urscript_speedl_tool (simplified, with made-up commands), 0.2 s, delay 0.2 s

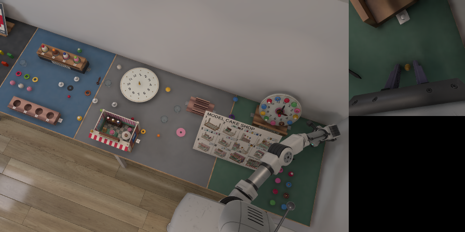R 805 1628 479, -15 98 10, 58 0 81, 32. Base. Camera 1643, 3 94 35, 100 -3 0

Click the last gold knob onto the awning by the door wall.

speedl(in_tool([0.000, 0.000, 0.000, 0.00, 0.00, 0.00]), a=5)
rq_move(255)
set_base([0.000, 0.000, 0.00])
